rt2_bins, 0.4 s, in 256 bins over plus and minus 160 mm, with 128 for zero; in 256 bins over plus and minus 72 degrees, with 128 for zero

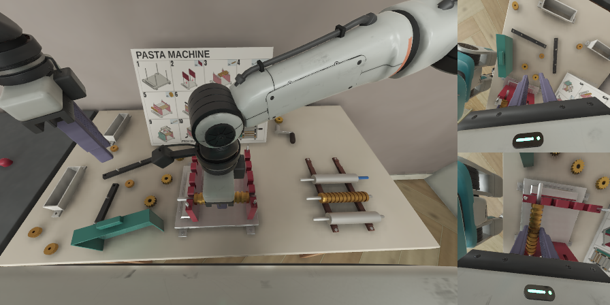R 301 16 102, 0 0 -100, 100 3 0, 30. L 361 271 218, 0 0 -100, 85 53 0, 29. Base. Head 0 53. Camera 144 0 495, 60 0 -80, 0 -100 0

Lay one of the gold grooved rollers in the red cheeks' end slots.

0 128 128 126 128 128 128 166 128 128 128 128 128 128 197 128 128 128 128 128
